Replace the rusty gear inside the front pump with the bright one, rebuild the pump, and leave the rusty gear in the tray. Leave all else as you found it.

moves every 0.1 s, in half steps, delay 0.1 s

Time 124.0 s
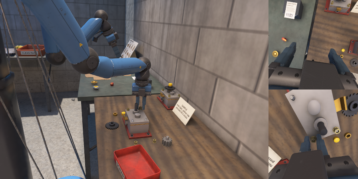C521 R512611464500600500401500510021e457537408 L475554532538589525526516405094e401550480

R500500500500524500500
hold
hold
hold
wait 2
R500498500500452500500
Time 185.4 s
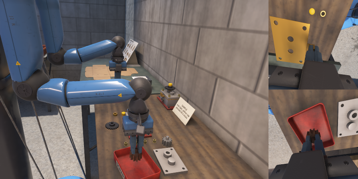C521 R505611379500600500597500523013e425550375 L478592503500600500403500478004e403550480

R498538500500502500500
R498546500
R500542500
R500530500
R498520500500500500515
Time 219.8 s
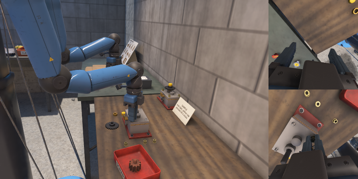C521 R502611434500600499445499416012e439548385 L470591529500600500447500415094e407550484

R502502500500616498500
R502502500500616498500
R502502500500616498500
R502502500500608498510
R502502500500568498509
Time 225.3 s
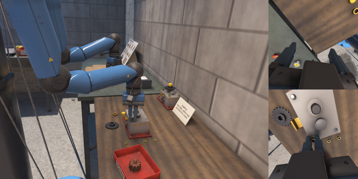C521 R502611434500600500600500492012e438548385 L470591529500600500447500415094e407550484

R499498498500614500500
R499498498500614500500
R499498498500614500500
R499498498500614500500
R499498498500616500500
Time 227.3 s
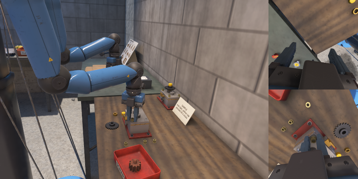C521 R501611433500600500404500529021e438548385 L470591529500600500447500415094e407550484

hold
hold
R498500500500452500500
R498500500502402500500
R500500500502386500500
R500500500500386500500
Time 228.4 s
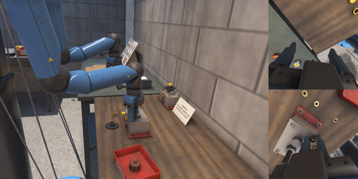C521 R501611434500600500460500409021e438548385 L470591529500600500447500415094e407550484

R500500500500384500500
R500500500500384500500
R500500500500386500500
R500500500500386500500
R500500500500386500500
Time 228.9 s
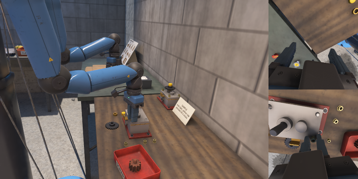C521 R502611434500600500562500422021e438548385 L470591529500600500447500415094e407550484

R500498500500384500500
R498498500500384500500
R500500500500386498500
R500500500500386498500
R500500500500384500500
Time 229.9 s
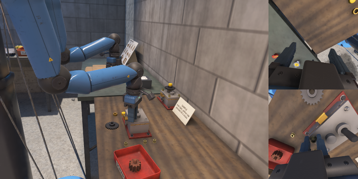C521 R501611434500600500528500596021e438548385 L470591529500600500447500415094e407550484

R500500500500432500500
hold
hold
hold
hold
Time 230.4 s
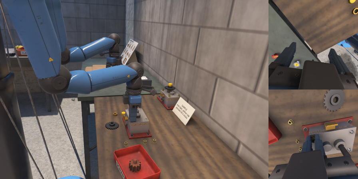C521 R502611434500600500477500597012e438548385 L470591529500600500447500415094e407550484

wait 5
R498502500
hold
hold
R498502500500548500500
R498502500500596500500
R498502500500612500500
R498502500500616500500
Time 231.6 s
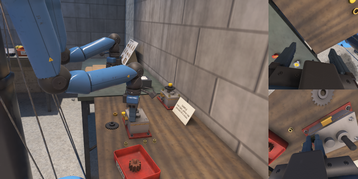C521 R502611434500600500523500597012e438548385 L470591529500600500447500415094e407550484

R499502498500616500500
R499502498500616500500
R499502498500616500500
R498502500500616500500
R498502500500616502500
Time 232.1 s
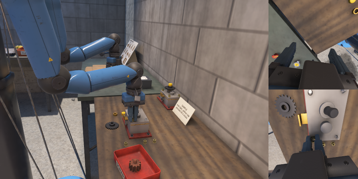C521 R502611434500600500597499524012e438548385 L470591529500600500447500415094e407550484

R499502498500614502500
R499502498500614500500
R499502498500616500500
R498502500500616500500
R498502500500614500500
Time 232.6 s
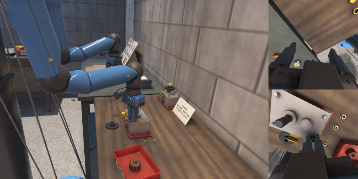C521 R502611434501600500566500425012e438548385 L470591529500600500447500415094e407550484

R498502500502614500500
R498502500500614500500
R498502500500616502500
R498502500502616500500
R498502500502614500500
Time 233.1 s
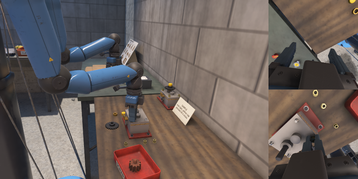C521 R502611434500600500464500407012e438548385 L470591529500600500447500415094e407550484

R498502500500614500500
R498502500500616500500
R498502500500616500500
R498502500502614500500
R498502500502606500510
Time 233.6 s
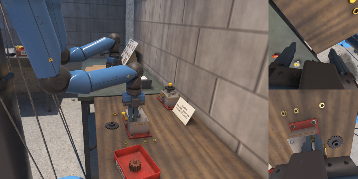C521 R502611434500600500401500489012e438548385 L470591529500600500447500415094e407550484

R498500500500566500509
R498500500500524500500
hold
hold
R500500500
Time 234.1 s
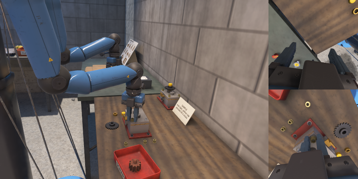C521 R501612434500600500404500529021e438548385 L470591529500600500447500415094e407550484

hold
hold
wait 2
R500500500500452500500
R500498500500402500500
R500498500500386500500
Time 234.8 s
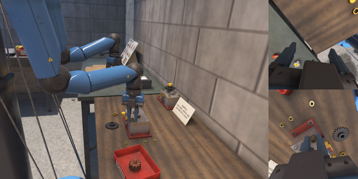C521 R502612434500600500400500504021e438548385 L470591529500600500447500415094e407550484

R500500500500386500500
R500500500500386500500
R500500500500386500500
R500498500500384500500
R500498500500384500500
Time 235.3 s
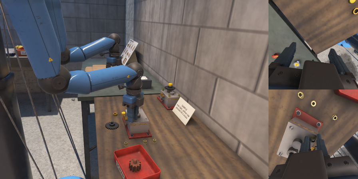C521 R502612434500600500450500414021e438548385 L470591529500600500447500415094e407550484

R500500500500386500500
R500500500498386500500
R500500500500384500500
R498500500500384500500
R498500500500386500500
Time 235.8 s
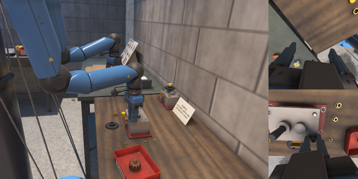C521 R502612434500600500554500416021e438548385 L470591529500600500447500415094e407550484

R500500500500386500500
R500500500500386500500
R500498500500386500500
R500498500500384500500
R500500500500384500500
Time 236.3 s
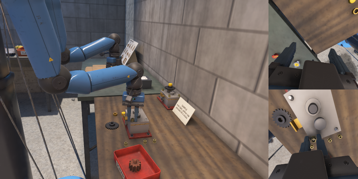C521 R502611434500600500600500508021e438548385 L470591529500600500447500415094e407550484

R500500500500386500500
R500500500500386498500
R500500500500384498500
R498500500500384500500
R500498500500386500500
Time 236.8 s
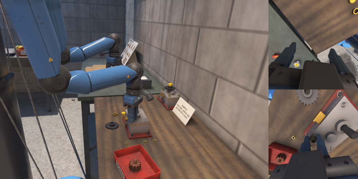C521 R502612434500600500538500592021e438548385 L470591529500600500447500415094e407550484

R500498500500394500479
R500500500500434500500
R500500500500476500500
hold
hold
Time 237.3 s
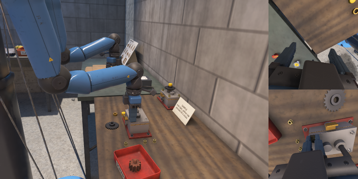C521 R502612434500600500477500597012e438548385 L470591529500600500447500415094e407550484

hold
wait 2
R500500500500548500500
R500500500500598500500
R500500500500614500500
R500500500500614500500
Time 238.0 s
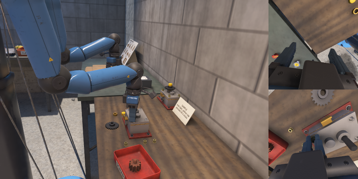C521 R502612434500600500524500597012e438548385 L470591529500600500447500415094e407550484

R500500500500614500500
R500500500500614500500
R500500500500616500500
R500500500500616500500
R498500500500614500500
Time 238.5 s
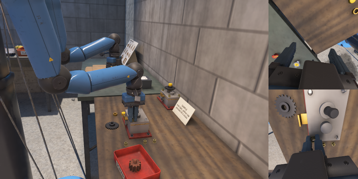C521 R502612434500600500597500524012e438548385 L470591529500600500447500415094e407550484

R498500500500614500500
R498500500500616500500
R498500500500616500500
R498500500500614500500
R498500500500614500500
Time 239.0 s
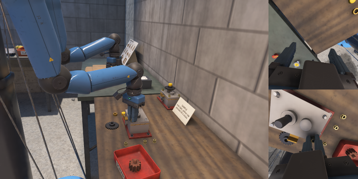C521 R502612434500600500566500425012e438548385 L470591529500600500447500415094e407550484

R498500500500616500500
R498500500500616500500
R498500500500614500500
R498500500500614500500
R498500500500616500500
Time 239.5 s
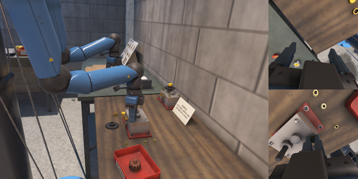C521 R502612434500600500464500407012e438548385 L470591529500600500447500415094e407550484

R498500500500616500500
R498500500500614500500
R498500500500614500500
R498500500500614500500
R498500500500608500510
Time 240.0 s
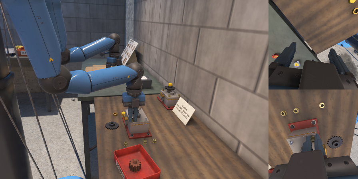C521 R502612434500600500401500489012e438548385 L470591529500600500447500415094e407550484

R500498500500568500509
hold
hold
hold
R500500500
hold
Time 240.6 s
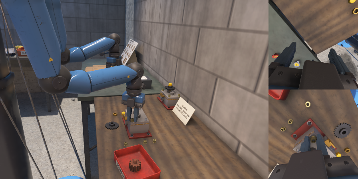C521 R502612434500600500404500529021e438548385 L470591529500600500447500415094e407550484

hold
R500500500500452500500
R500500500500404500500
R500498500500386500500
R498498500500386500500
R500500502500386500500
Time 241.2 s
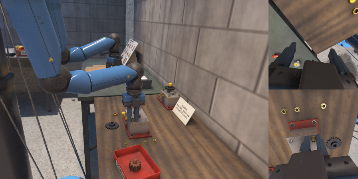C521 R502612434500600500408500462021e439548385 L470591529500600500447500415094e407550484

R500500502500384500500
R500500500500386500500
R499500498500386500500
R500500500500384500500
R500498500500384500500
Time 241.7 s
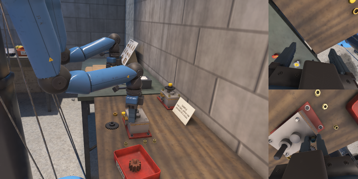C521 R501612434500600500491500400021e438548385 L470591529500600500447500415094e407550484

R500498500500386500500
R500500500500386500500
R500500500500384500500
R500500500500386500500
R500500500500386500500
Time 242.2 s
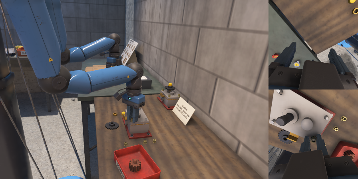C521 R502612434500600500584500446021e438548385 L470591529500600500447500415094e407550484

R500498500500386500500
R500498500500384500500
R500500500500384500500
R500500500500386500500
R500500500500386500500
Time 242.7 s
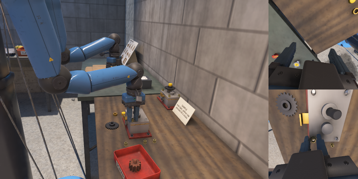C521 R502612434500600500587500550021e439548385 L470591529500600500447500415094e407550484

R498500500500386498500
R498500500500384498500
R500500500500384500500
R500498500500394500479
R500498500500434500500
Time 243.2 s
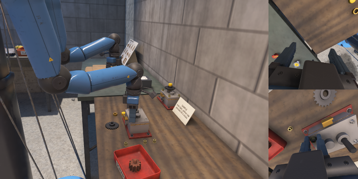C521 R502612434500600500497500600021e438548385 L470591529500600500447500415094e407550484

R500500500500476500500
R500500500
hold
hold
hold
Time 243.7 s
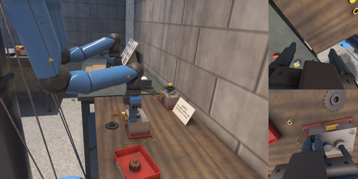C521 R502612434500600500477500597012e438548385 L470591529500600500447500415094e407550484

hold
R500500500500548500500
R500500500500596500500
R500500500500612500500
R498500500500614500500
R498500500500614500500
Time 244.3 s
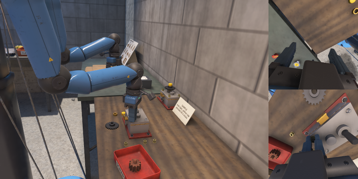C521 R502612434500600500543500590012e438548385 L470591529500600500447500415094e407550484

R498500500500614500500
R498500500500614500500
R500500500500614500500
R500500500500614500500
R500500500500614500500
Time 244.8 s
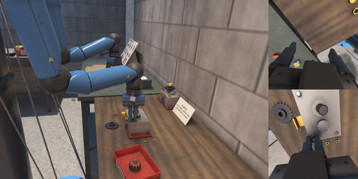C521 R502612434500600500600500504012e438548385 L470591529500600500447500415094e407550484

R498500500500614500500
R498500500500614500500
R498500500500614500500
R498500500500614500500
R498500500500614500500
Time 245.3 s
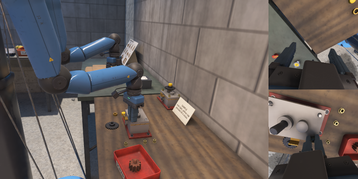C521 R502612434500600500551500414012e438548385 L470591529500600500447500415094e407550484

R498500500500614500500
R498500500500614500500
R498500500500614500500
R498500500500614500500
R498500500500610500500
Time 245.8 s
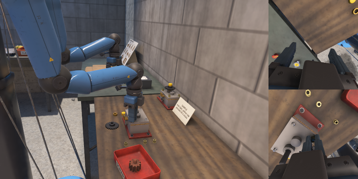C521 R502612434500600500448500415012e438548385 L470591529500600500447500415094e407550484

R498500500500588500500
R500500500500562500500
R500500500500534500500
hold
hold
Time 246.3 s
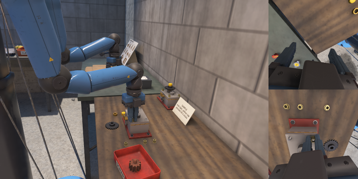C521 R502612434500600500409500458013e439548385 L470591529500600500447500415094e407550484

R500500500500502500511
hold
hold
hold
R500496500500498500500
R500484498500488500500
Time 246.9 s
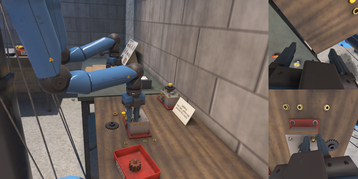C521 R502612434500600500409500459024e439548385 L470591529500600500447500415094e407550484

R506474493500472500500
R519478478500442500500
R533490464500414500500
R540502458500402500500
R541512454500398500500
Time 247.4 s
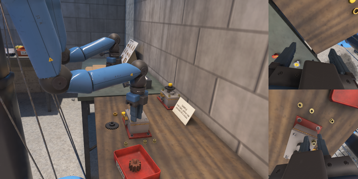C521 R507608428500600500441500419024e440548385 L470591529500600500447500415094e407550484

R539522456500398500500
R536532459500396500500
R530538470500418498500
R516540483500460498500
R506532493
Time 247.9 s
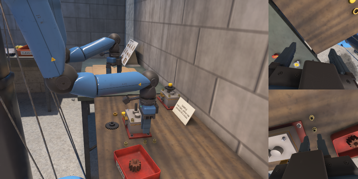C521 R516616418500600501521501402024e444547384 L470591529500600500447500415094e407550484

hold
R500502500
hold
hold
R500518498498500500500
R499536498
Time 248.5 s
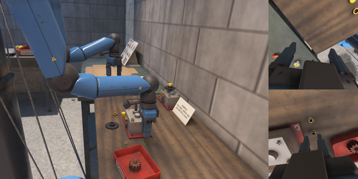C521 R517620418500600500523500403024e445547384 L470591529500600500447500415094e407550484

R498540500
R500536500
R500526500
R500516500
R500508500
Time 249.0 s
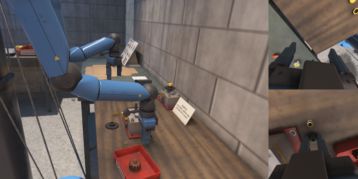C521 R516629417500600500523500403024e447546385 L470591529500600500447500415094e407550484

hold
hold
R500498500500500500476
hold
hold
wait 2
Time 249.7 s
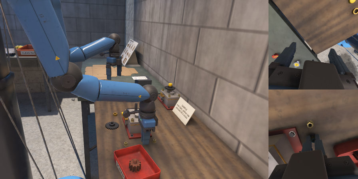C521 R516630417500600500523500403012e447546385 L470591529500600500447500415094e407550484

hold
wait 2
R499478504500476500500
R498454510500448500500
R497442522500422500500
R496436534500402502500
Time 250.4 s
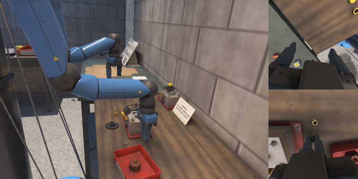C521 R516623419501600500548500412012e446547385 L470591529500600500447500415094e407550484

R495436546500392502500
R494440552500390502500
R493446556500390500500
R495448558502390500500
R494452560500390500500
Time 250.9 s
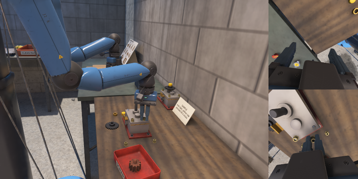C521 R515607432500600500600500495012e447546389 L470591529500600500447500415094e407550484

R493454564500392500500
R492460568500392500500
R492466570500390502500
R491480574501390502500
R493496574502390500500
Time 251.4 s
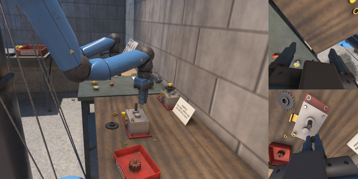C521 R513596451500600499554501584012e452542398 L470591529500600500447500415094e407550484

R494524562502390499500
R495548546502398500500
R496556526502438500500
R498546510502480499500
R500528500
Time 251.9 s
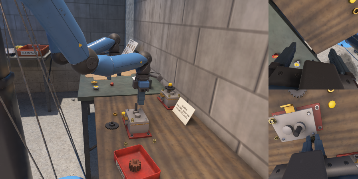C521 R511606464499600500478500597012e456538407 L470591529500600500447500415094e407550484

R500508498500500500500
R500500498
hold
hold
hold
R500502498
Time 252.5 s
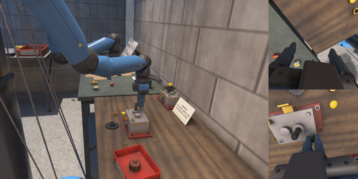C521 R512608464499600500477500597012e457538407 L470591529500600500447500415094e407550484

R500506498
R500508498
R500508500
R500508500
R500508500
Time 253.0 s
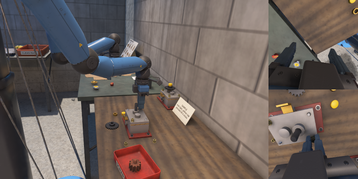C521 R512610464499600500477500597012e457538407 L470591529500600500447500415094e407550484

R498508500
hold
hold
R500504498500548500500
R500504498500598500500
